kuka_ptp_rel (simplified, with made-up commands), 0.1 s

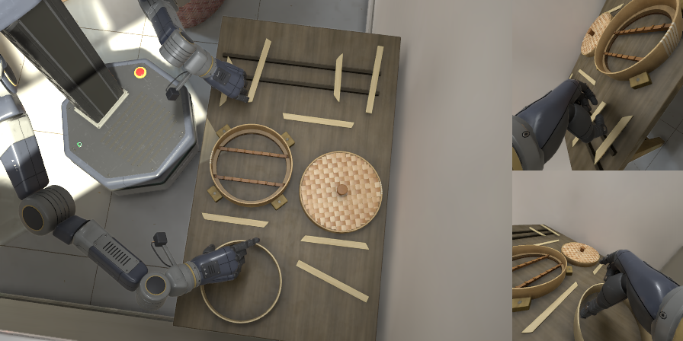R joints 27 69 -54 32 109 -67 -56, 687 -158 136, -1 51 -86, 68 64 37, 72, tips 15 -12 123, 16 105 124, 6 44 74, -10 40 67, -22 39 60. L joints 32 11 -57 119 -21 -95 21, 432 170 64, 1 23 -97, -99 -11 -4, 11, tips 17 -28 106, 18 -65 108, 6 -43 74, -10 -40 66, -22 -39 59. Torso joints 558. Base. Camera 810 -209 1463, -14 17 -98, 80 60 -1

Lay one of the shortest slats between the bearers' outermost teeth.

L: PTP_REL {A1 0.53, A2 -2.27, A3 0.51, A4 0.88, A5 -2.06, A6 -0.66, A7 1.78}
